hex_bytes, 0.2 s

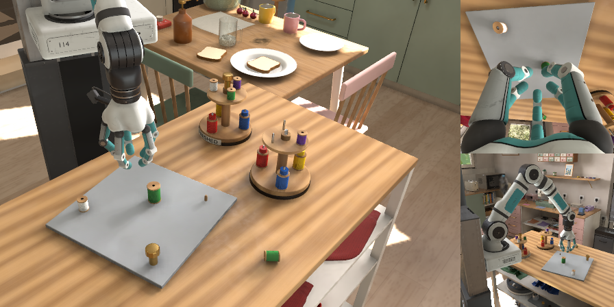R -187 608 808, 1 100 1, 100 -1 6, 36, tips 0 -26 146, 25 -8 146, 15 21 147, -15 21 146, -24 -8 146. Base. Camera 754, 3 59 81, 100 -5 0

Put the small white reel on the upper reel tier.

7955C3872800800800C4D800800800800800800800800800800800800800800800800800800
